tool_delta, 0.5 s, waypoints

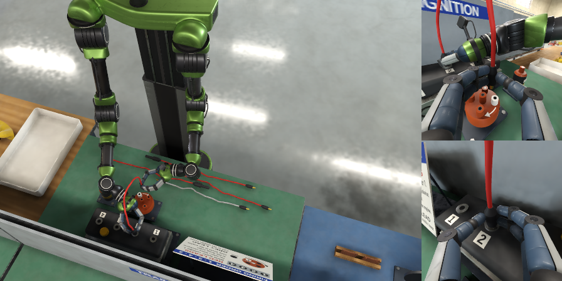R -349 1681 560, 26 39 -89, -96 0 -28, 19, tips 0 -19 145, 12 17 147, -12 16 146. L -314 1649 764, -85 10 -52, -52 3 85, 9, tips 0 15 144, 12 -12 146, -12 -11 146. Base. Camera 1852, 0 85 52, 100 0 0

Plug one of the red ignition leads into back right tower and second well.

R500500501500501500515t500493501i500506500m500508500 L500500500500500500491t500483494i500516493m500515494 B500500500
